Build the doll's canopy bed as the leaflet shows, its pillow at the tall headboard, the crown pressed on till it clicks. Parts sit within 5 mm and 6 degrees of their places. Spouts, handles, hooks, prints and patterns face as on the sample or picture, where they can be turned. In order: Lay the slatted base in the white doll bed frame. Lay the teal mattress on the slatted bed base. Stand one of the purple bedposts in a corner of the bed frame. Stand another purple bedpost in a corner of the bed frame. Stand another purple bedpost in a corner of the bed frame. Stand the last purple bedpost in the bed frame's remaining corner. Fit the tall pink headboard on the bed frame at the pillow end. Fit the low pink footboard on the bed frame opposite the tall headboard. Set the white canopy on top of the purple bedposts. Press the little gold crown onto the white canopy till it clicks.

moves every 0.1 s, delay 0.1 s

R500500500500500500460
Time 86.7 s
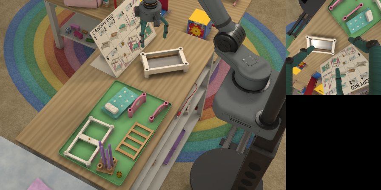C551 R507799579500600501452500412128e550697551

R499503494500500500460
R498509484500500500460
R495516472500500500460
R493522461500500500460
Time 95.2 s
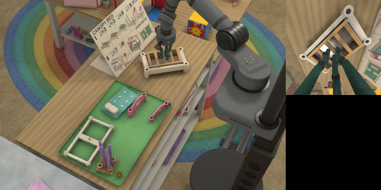C551 R528854602501600509402502481022e545727577

R500503498
R501502497
R502505498497501499500
R501509500493501499500
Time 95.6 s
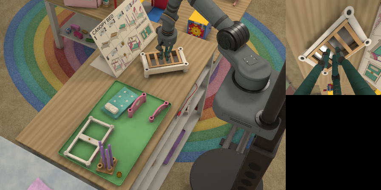C551 R528855601497600508402499480022e546728579

R500511500493500499500
R499509500
R499504500499500500500
hold
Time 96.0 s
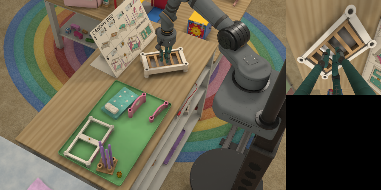C551 R528859601499600501402499480022e546732581

hold
R499500500500500500514
hold
hold
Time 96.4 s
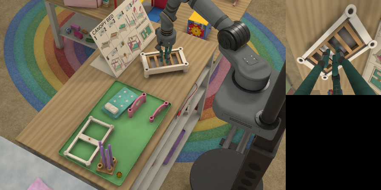C551 R528859601499600500402499480026e546733581

hold
R501499501
R501490500
R498481498500499500533
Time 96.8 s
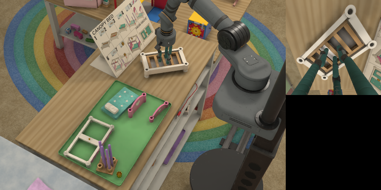C551 R528858601499600500402499480036e547731581

R490477488500497500500
R481478476500494500500
R472485467500491500500
R467493462500490499500
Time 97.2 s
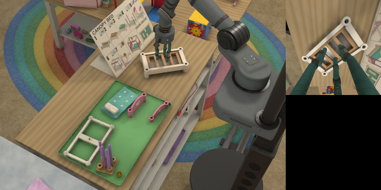C551 R523849594498600500403498474056e542723573

R466498459500490499500
R466500459500490500500
R466501459500490500500
R466501459499490500500
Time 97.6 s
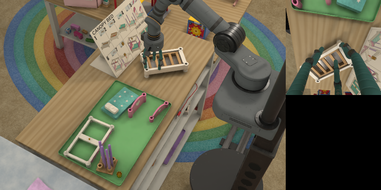C551 R508848577499600500408499460069e530722560

R465501458499490500500
R466501459500490500500
R466501460500490500500
R466501460500490500500
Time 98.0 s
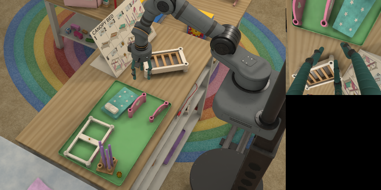C551 R493848559500600500416500446069e520725546

R466502459500490501500
R466502458500490501500
R466501459500490500500
R466501459499490500500
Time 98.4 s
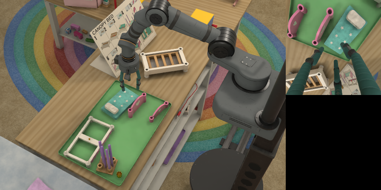C551 R478849541500600500425500434069e511729531

R466501461499490500500
R468501463500491501500
R475501470500493501500
R483501479500495501500
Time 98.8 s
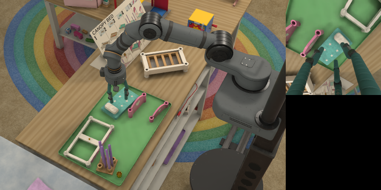C551 R463849525500600500435500424069e505735519

R491501490
hold
hold
hold
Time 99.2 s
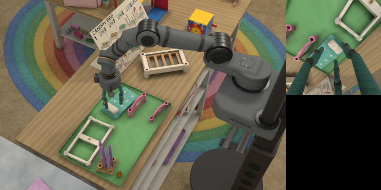C551 R460850521499600500437500422069e504737517

R499507501
R498515502
R498521502
R498521502
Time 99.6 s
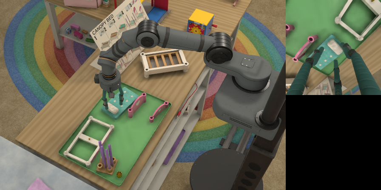C551 R460854522499600500437499422069e503742518

R499519500500499500500
R499515500
R500509500500500500500
R500503500
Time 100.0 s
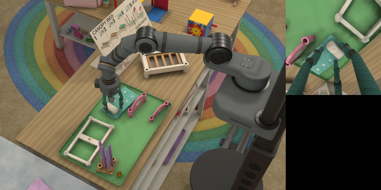C551 R459861522500600500438500422069e502748518

hold
R500499500500500500474
R500500500
hold
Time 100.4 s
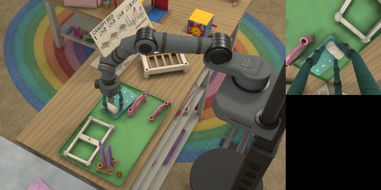C551 R459862522500600500437500422068e502748518

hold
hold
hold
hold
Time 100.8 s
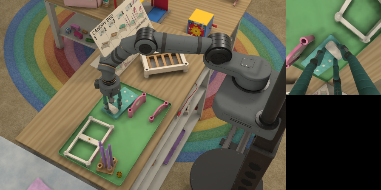C551 R459862522500600500437500422052e502748518

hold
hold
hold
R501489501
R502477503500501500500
